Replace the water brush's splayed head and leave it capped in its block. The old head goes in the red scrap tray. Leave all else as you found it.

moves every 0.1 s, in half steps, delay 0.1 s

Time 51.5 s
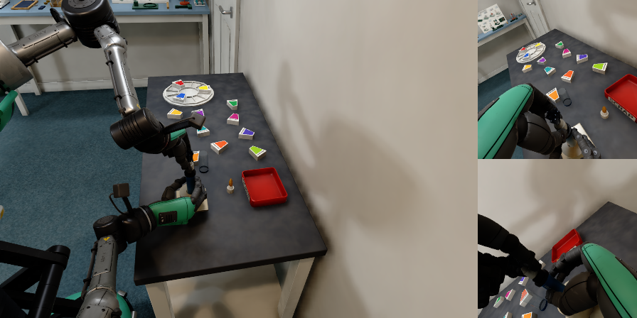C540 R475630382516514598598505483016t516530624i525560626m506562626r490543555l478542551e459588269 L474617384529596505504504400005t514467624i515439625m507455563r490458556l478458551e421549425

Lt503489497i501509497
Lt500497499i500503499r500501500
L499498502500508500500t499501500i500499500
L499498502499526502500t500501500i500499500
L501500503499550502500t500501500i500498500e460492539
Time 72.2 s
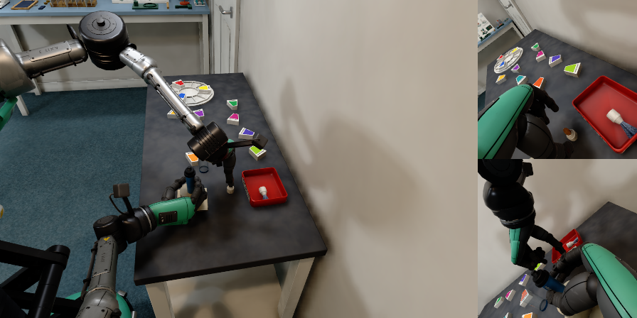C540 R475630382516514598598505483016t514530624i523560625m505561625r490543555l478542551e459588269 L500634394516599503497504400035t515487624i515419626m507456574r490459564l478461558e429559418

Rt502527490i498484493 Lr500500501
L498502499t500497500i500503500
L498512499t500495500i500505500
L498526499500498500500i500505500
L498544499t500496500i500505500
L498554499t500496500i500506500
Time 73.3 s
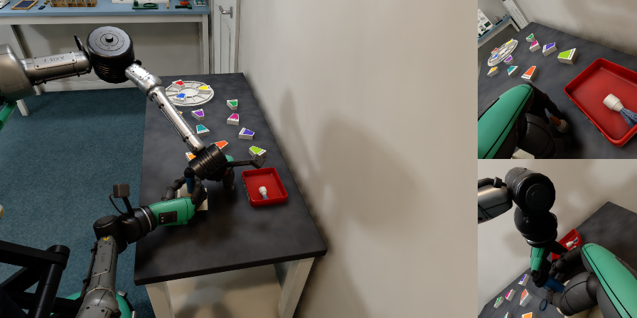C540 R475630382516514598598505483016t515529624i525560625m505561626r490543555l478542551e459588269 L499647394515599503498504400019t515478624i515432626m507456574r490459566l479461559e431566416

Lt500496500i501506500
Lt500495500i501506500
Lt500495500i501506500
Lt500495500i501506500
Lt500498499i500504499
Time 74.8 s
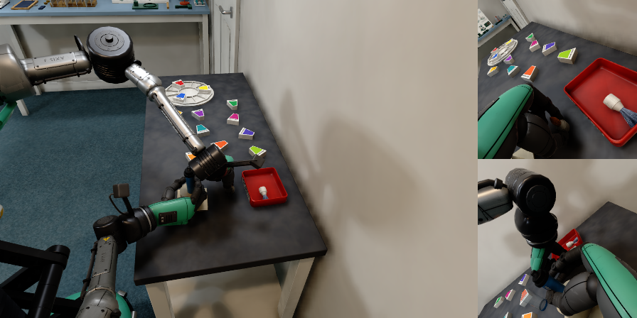C540 R475630382516514598598505483016t515529624i525560625m505561626r490543555l478542551e459588269 L499647394516599503498504400006t515470624i517443625m507456567r490459559l479460553e431566416

L498468499m500500497r500499498l500499498e495478504
L487450494e492472509
L471434487499498502500e485464517
L451416480500496500500t503484496m500499499r499499499e476454523
L437404473502494501500e476452520
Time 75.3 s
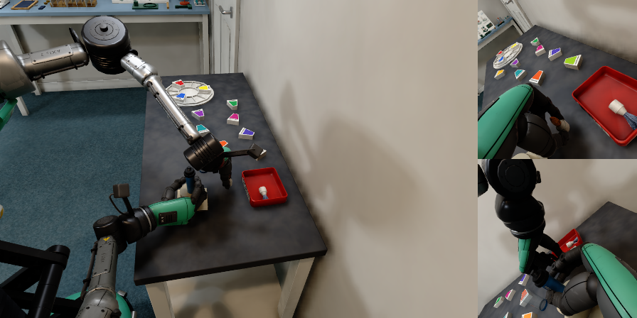C540 R475630382516514598598505483016t515529624i525560625m505561626r490543555l478542551e459588269 L496637393516599503498503400006t515470624i517443625m507456563r490458557l478459551e429560418

L427400469502494501500e471448520
Re498496503 L426406468502494501500e474452515
L432422470500494500500e476446504
Rt503528490i496484494 L440452475e481444493
L464486485501496503500e490460489
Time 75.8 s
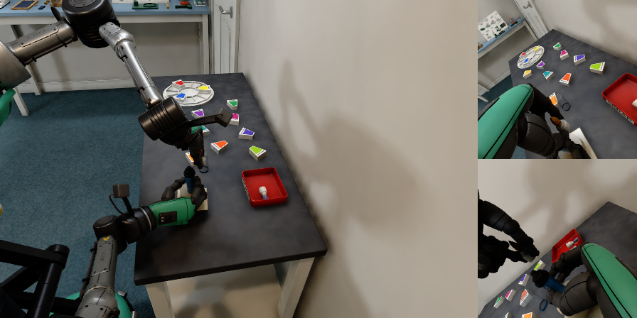C540 R475630382516514598598505483016t515530624i525560625m505561626r490543555l478542551e458587269 L479614385516599505503504400006t516470624i517443625m507455563r490458556l478459551e422547422

L485510493e500482488
L496516500e503498495
Le501500498
L500500500
hold
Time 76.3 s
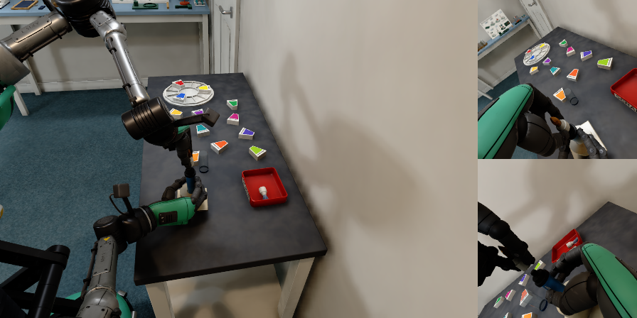C540 R475630382516514598598505483016t515530624i524560626m505562626r490543555l478542551e459587269 L474613384515599505505505400006t516470624i517443625m507455563r490458556l478459551e421542421

hold
L499504502502500504500
L498508503504500505500t504484495r500499500
L499510502
L500510500
hold
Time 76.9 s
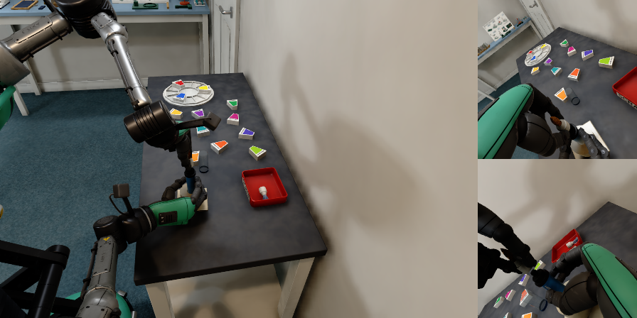C540 R475630382516514598598504483016t515530624i524560626m505562626r490543555l478542551e459587269 L474615384513599507504507400006t517470624i517443625m507455563r490457556l478459551e422542420

L499504502
hold
hold
L498502499
L498506499501500503500
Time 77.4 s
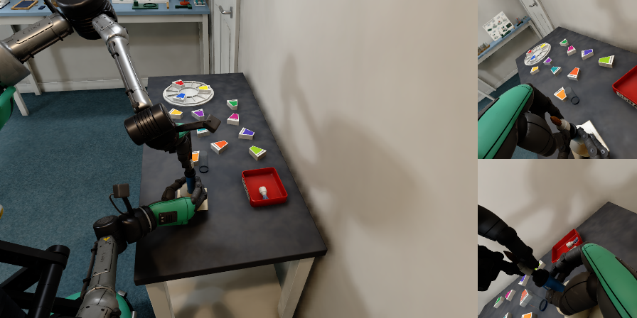C540 R475630382516514598598504483016t515530624i524560626m505562626r490543555l478542551e459587269 L473616384513599507505507400006t518470624i517443625m507455563r490457556l478459551e422543420

L498508499
L500508500t501484495
L500506500
hold
hold
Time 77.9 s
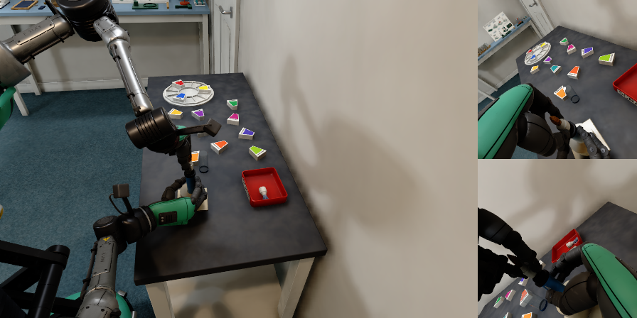C540 R475630382516514598598504483016t515530624i524560626m505562626r490543555l478542551e459587269 L473618384512599507504507400006t518470624i517443625m507455563r490457556l478459551e423544420

hold
hold
hold
hold
hold
hold
hold
Lt500485495
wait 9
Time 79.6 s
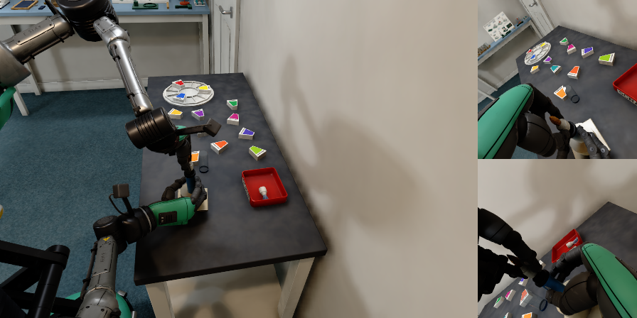C540 R475630382516514598598504483016t515530624i524560626m505562626r490543555l478542551e459587269 L473618384512599507504507400006t517470624i517443625m507455563r490457556l478459551e423544420

hold
hold
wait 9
Rt501527490i497482493
hold
hold
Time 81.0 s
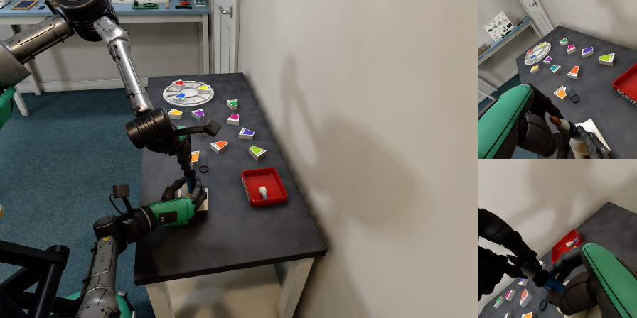C540 R475630382516514598598504483016t515530624i525560625m505562626r490543555l478542551e459587269 L473618384512599507504507400006t517470624i517443625m507455563r490457556l478459551e423544420

hold
hold
hold
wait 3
L501500503500524500500
L501500503499552502500e471490529
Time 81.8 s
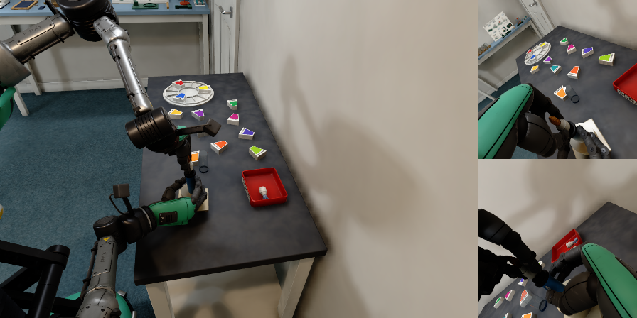C540 R475630382517514598598505483016t515530624i526560625m506562626r490543555l478542551e459587269 L473618384512599507504507400006t517470624i517443625m507455563r490457556l478459551e423544420

L502500504501584503500
L504502505501604503500e428496568
Rt502527490 L504502505501616503500
L503502502501618503500e395546591
L504502500502620504500e390574587
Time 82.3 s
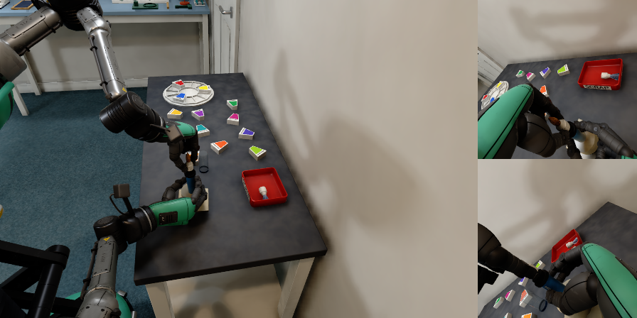C540 R475630382517514598598505483016t515530624i526560626m506562626r490543555l478542551e459587269 L474618385512599498436506424006t516470624i517443625m507455563r490457556l478459551e408543434

L504502500502618504500
L504502500501606503500
L504502500499592502500
L503504499498584503500
L503502499501582503500
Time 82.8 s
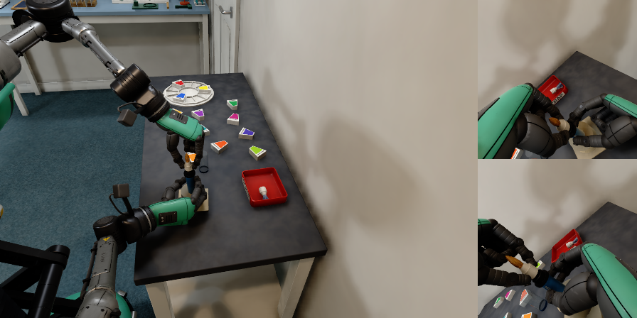C540 R475630382516514598598505483016t515530624i526560625m506562626r490543555l478542551e459587269 L475618384504600493401504510006t516470624i517443625m507455563r490457556l478459551e386556448

L504502498501580503500e512518503
Rt503527490 L504502498500582504500e526534495
L503502499500590504500e546542491
Ri494482492 L502502497500598504500
L500502496500606504500
